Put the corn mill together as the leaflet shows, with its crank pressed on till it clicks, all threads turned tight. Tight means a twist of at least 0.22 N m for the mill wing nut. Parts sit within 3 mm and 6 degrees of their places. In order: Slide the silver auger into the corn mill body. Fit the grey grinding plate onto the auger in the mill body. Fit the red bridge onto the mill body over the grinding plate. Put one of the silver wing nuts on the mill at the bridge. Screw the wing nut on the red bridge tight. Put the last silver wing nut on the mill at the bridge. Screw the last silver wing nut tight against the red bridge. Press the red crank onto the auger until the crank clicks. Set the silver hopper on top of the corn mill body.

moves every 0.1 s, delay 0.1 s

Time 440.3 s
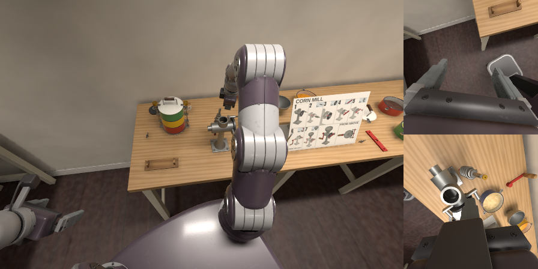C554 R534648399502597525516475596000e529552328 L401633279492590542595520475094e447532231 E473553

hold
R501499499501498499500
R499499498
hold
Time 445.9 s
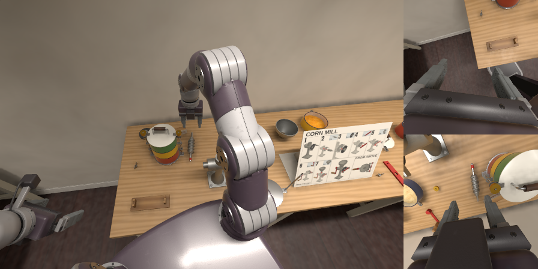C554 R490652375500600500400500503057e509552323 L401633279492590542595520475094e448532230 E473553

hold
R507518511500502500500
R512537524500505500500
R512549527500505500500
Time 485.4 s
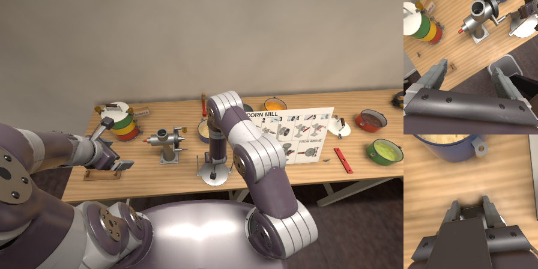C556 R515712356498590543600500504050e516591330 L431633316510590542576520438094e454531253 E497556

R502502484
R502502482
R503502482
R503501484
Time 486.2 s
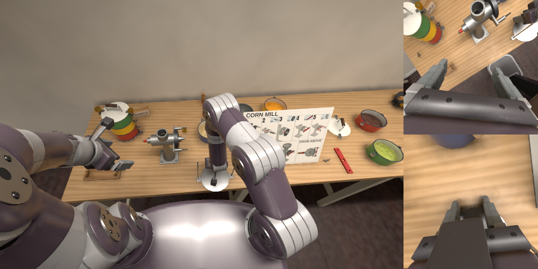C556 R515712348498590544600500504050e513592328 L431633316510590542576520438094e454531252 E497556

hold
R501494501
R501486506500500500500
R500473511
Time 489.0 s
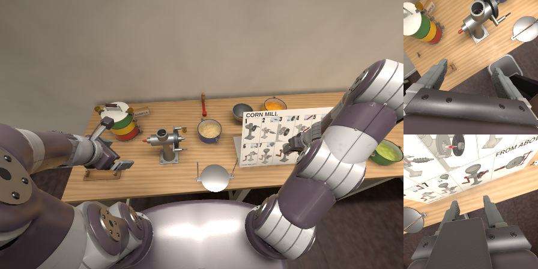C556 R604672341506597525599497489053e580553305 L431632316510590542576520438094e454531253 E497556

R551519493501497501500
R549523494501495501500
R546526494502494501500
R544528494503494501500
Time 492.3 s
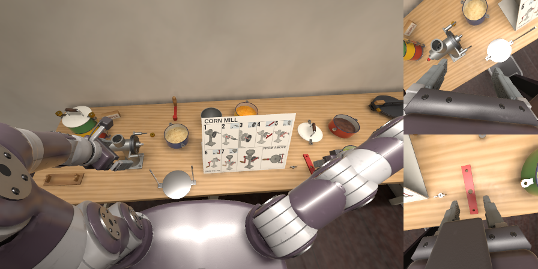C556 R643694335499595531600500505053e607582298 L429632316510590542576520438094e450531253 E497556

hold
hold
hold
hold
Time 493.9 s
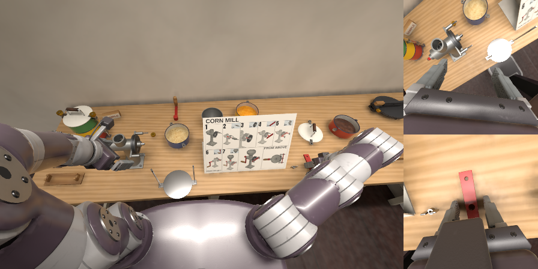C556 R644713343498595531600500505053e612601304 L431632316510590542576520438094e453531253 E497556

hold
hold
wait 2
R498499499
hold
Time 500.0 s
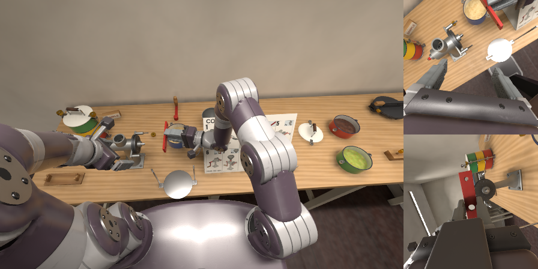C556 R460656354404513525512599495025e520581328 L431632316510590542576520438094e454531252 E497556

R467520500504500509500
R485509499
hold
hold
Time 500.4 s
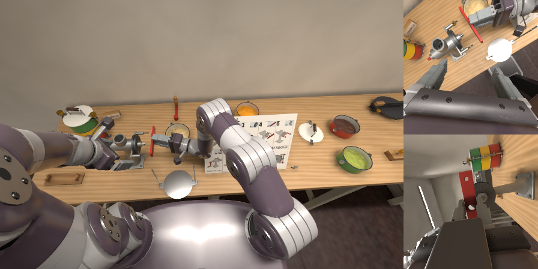C556 R446665355403501525500600499025e509597328 L431633316510590542576520438094e454531252 E497556

hold
R501499499
hold
R502499499
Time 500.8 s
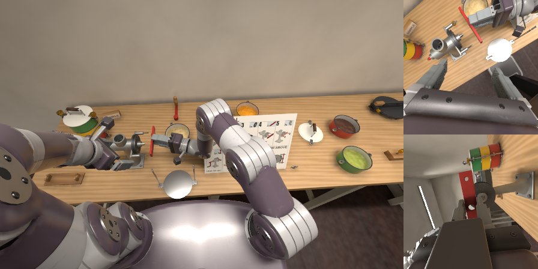C556 R446665355403501525500600499025e509598328 L431632316510590542576520438094e454531253 E497556

R502499499
R502499499
hold
hold
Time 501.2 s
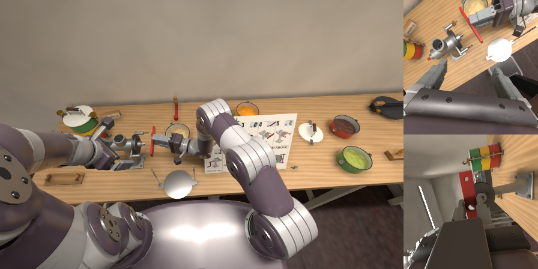C556 R447665355403501525500600499025e509598329 L431632316510590542576520438094e454531253 E497556

R496510500
R492520501501500501500
R489518500
R488508499
R492502498
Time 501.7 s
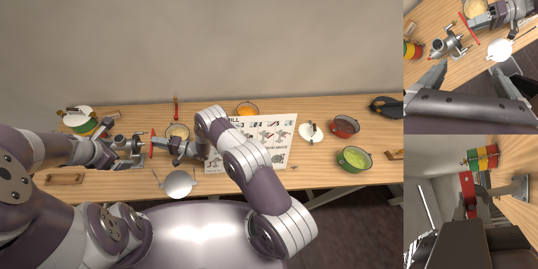C556 R443671356403499525499600500025e507605328 L431632316510590542576520438094e454531252 E497556

hold
hold
L502499499
hold
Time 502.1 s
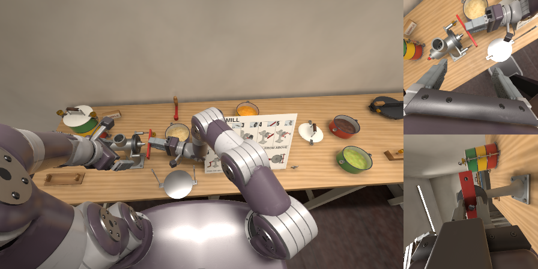C556 R441672356403500525500600500025e505606328 L431632316510590542576520438094e454531253 E497556

hold
R501498499
hold
R502498498
hold
R501498499
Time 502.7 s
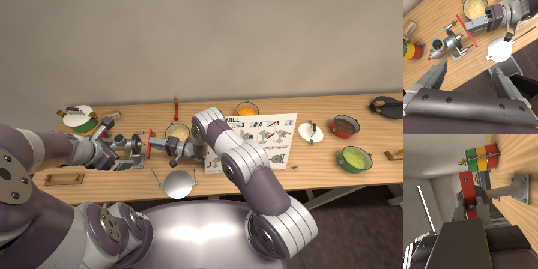C556 R441672356403500525500600500025e505605328 L431633316510590542576520438094e454531253 E497556

hold
R500499499
R499499499
R497499499
R495498499
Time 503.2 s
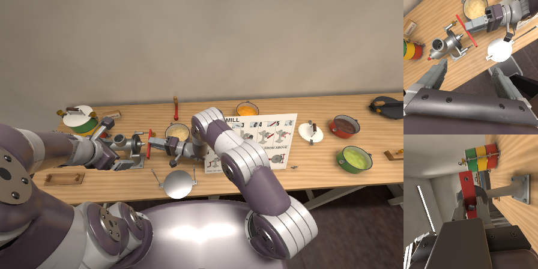C556 R441672356403500525500600500025e505606327 L431632316510590542576520438094e454531252 E497556

R496498498
hold
hold
R501498499
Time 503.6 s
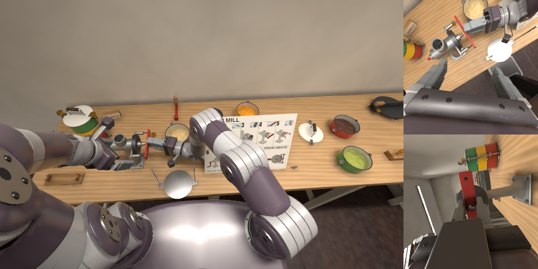C556 R439672356403500525500600500025e504606327 L431633316510590542576520438094e454531253 E497556

hold
R498499499
R495499498
R492499498
R491498498500500500500
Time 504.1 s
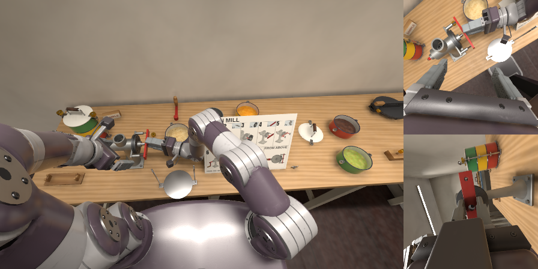C556 R437672356403500525500600500025e503606326 L431632316510590542576520438094e454531252 E497556

R492498498
R495499499
R497499499
R498498498
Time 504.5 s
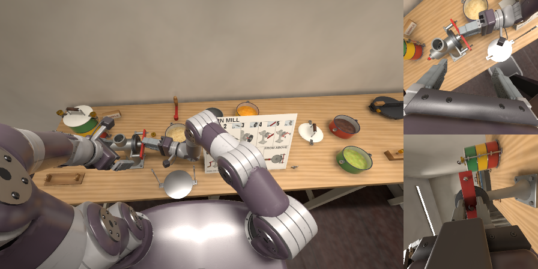C556 R434672356403500525500600500025e501606325 L431633316510590542576520438094e454531252 E497556

R499498498
hold
hold
R500499499500499500519
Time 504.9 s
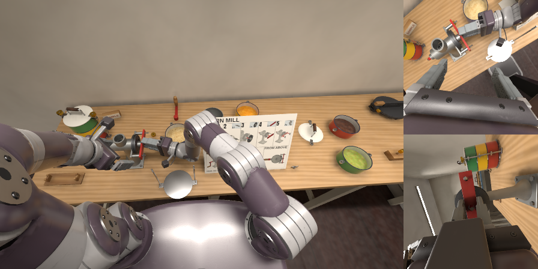C556 R433672356403500525500600500025e500606325 L431632316510590542576520438094e454531252 E497556

hold
R501499499500500500500
hold
R511499496
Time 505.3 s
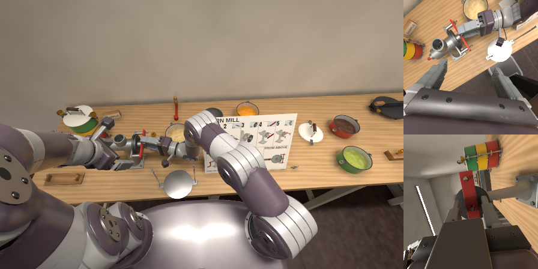C556 R433672356403500525500600500044e500606325 L431633316510590542576520438094e454531253 E497556

R529499492
R538494491502501498500
R534486492507502493500
R528478495511503487500
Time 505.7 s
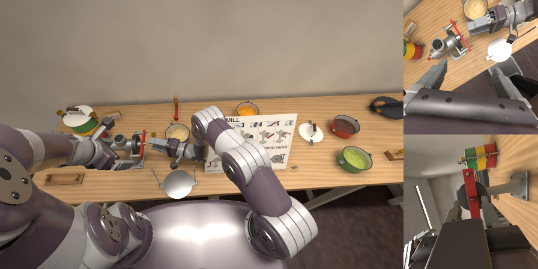C556 R444670353403502526503600502044e505603327 L431633316510590542576520438094e454531252 E497556

R525473498515504480500
R528476499516505475500
R538484499515506472500
R547492499514506471500
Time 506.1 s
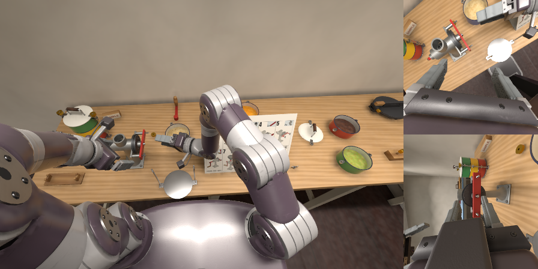C556 R459660352412529538539589523044e514576322 L431633316510590542576520438094e454531253 E497556

R552498499512505470500
R556502499511503469500
R558503499510502469500
R560504498508500468500
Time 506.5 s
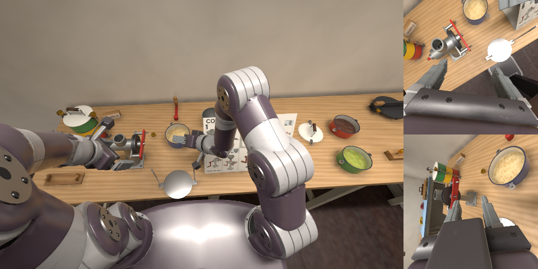C556 R478661352430553548570564532044e521563317 L431632316510590542576520438094e454531253 E497556

R561504497506499468500
R562503497504498469500
R562503496501498470500
R562503496499497471500e518483487
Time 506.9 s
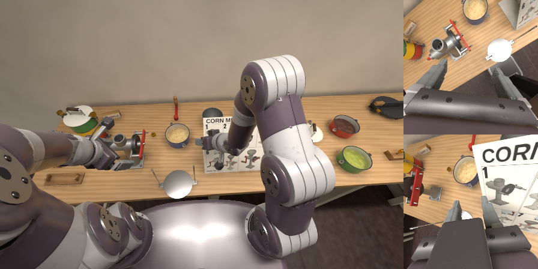C556 R504662351458575552589525537044e530552310 L431632316510590542576520438094e454531253 E497556

R562502496496497473500e518486489
R562501495493497476500e519489490
R562501495491498478500e520492492
R556501495490498482505e518495495
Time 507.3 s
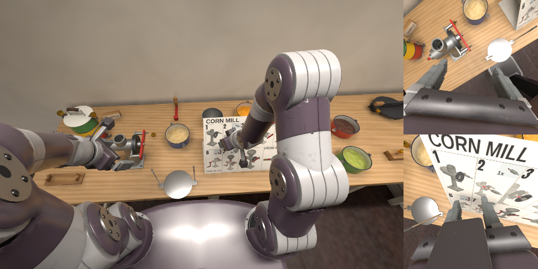C556 R530664349485588544591494542044e539547305 L431633316510590542576520438094e453531253 E497556

R545500495491499487500e515498497
R539500496491499490500e514499498
R537499497492499492500e514498502
R533498497492499494500e514496507 Le501502499
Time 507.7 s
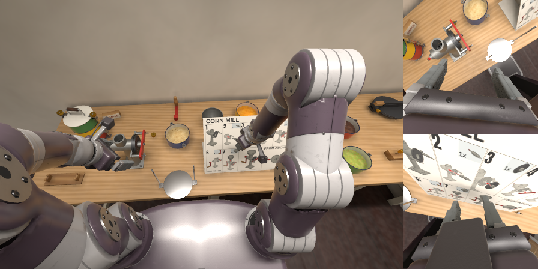C556 R548664347500595532588485545049e546545304 L431633316510590542576520438094e453531253 E497556

R525499497494500496500
R515501497
Re504499503
Re502498503
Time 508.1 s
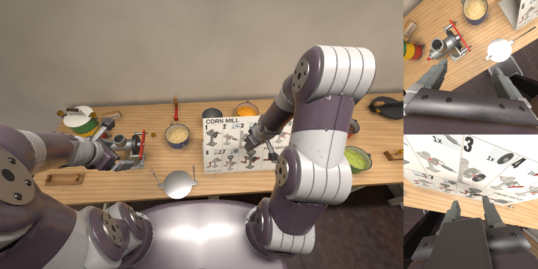C556 R556665346503597525587485547049e550545305 L431633316510590542576520438094e453532253 E497556

Re501498503
Re501498504
Re500498504
Re500498504
Re500498504
R499499499
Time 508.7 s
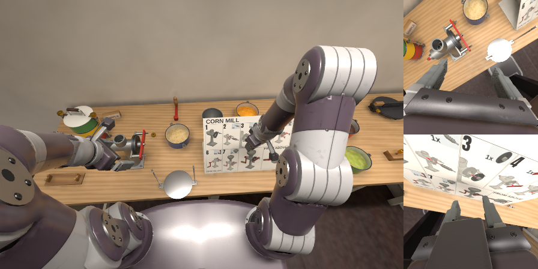C556 R556665346503597525587485547049e550545305 L431633316510590542576520438094e453532253 E497556

R498499500
R498499500e500499504
R499500499
Re499497508
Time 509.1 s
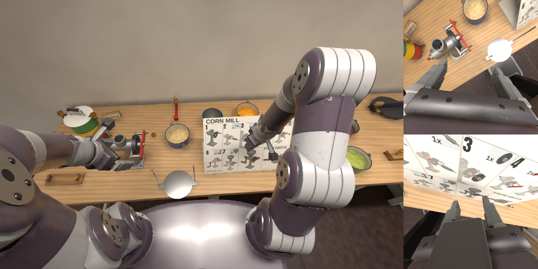C556 R556665346504597525587485547049e550545304 L431633316510590542576520438094e453532253 E497556

Re500496509
R500499499500500500500
hold
R509503498498501500500
R529512496494505500500
R546520495491508500500
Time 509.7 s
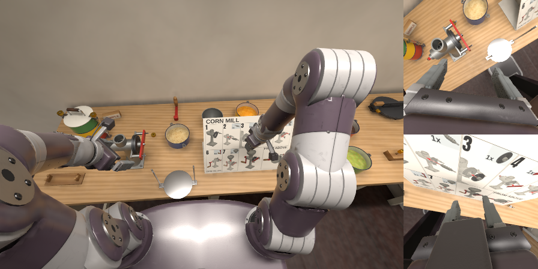C556 R557665346504597524587485547049e551546305 L431633316510590542576520438094e454532253 E497556

R553523495491509500500
R554523495491509501500
R553523494492508501500
R552522494493507501500
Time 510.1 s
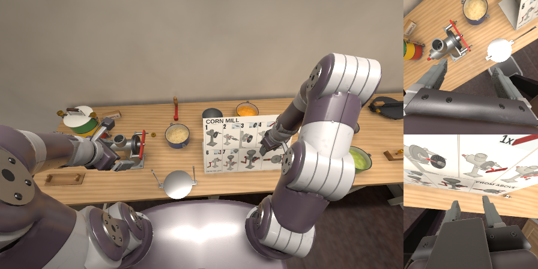C556 R577675343505599511592492537049e564554312 L431633316510590542576520438094e453532253 E497556

R551522494495507501500
R550522495496507501500
R551523495497506501500
R550522496498505501500
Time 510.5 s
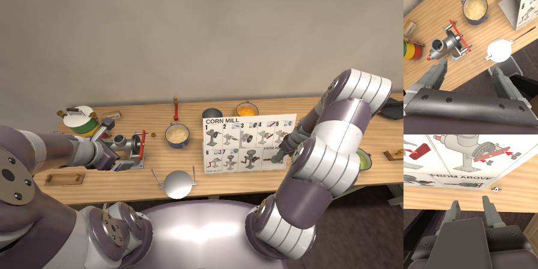C556 R599685341502600502596498528049e580565315 L431633316510590542576520438094e453532253 E497556

R548521496499504501500
R538516497500503500500
R520508498
R506501499
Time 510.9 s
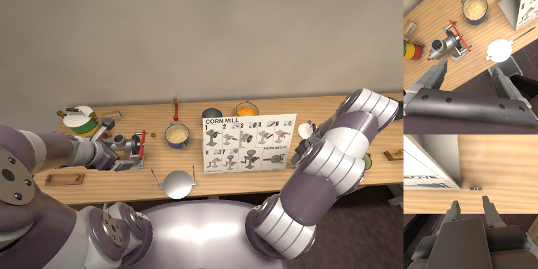C556 R619694340499600499597501522049e593578314 L431633316510590542576520438094e453532253 E497556

hold
hold
R499499499
R499500499
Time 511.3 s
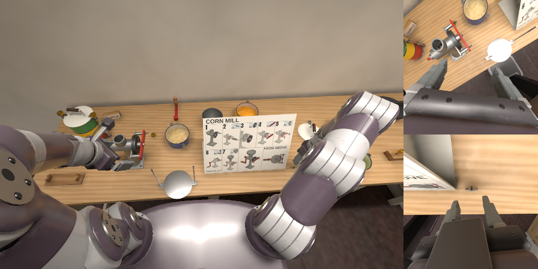C556 R620694340500600500597500522049e594578314 L431633316510590542576520438094e453532253 E497556

R500512501500506500500
R501527502501513500500
R501532502501512500500
R500530501500507500500
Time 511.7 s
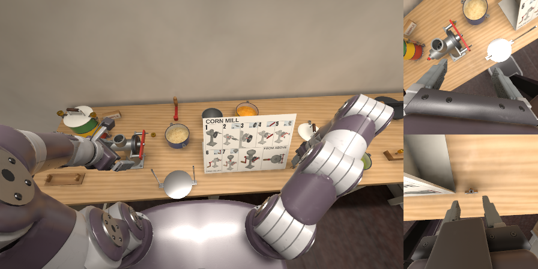C556 R620702340500600500599500511049e596586316 L431633316510590542576520438094e453532253 E497556

R499524500500503500500
R499519500
R499513499
R499509499
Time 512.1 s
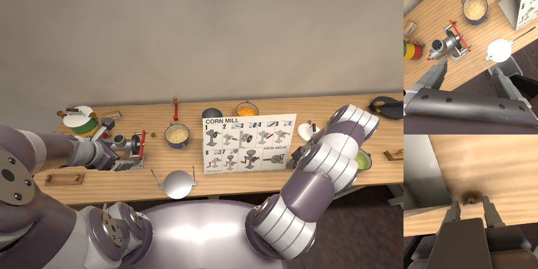C556 R620712341499600500600501507049e597594317 L431633316510590542576520438094e453532253 E497556

R499504499
R499501499
hold
hold
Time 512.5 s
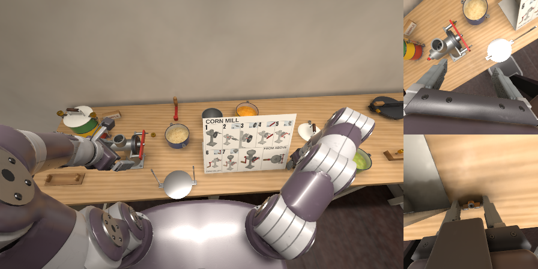C556 R620714341499600500600501507049e597596317 L431633316510590542576520438094e453532253 E497556

hold
hold
hold
R500498499
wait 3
R499499499500500500460
R499499499500500500460
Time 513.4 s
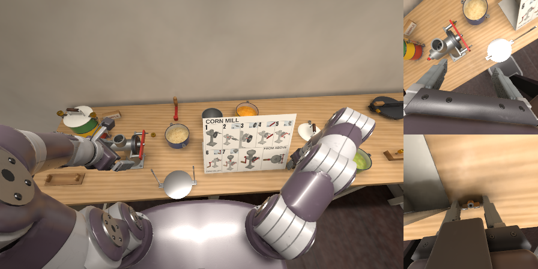C556 R621714341499600500600501507048e597595317 L431633316510590542576520438094e453532253 E497556

R499499499500500500460
R499499499500500500490
R499495499500500500490
R499485499500500499490
R499476500
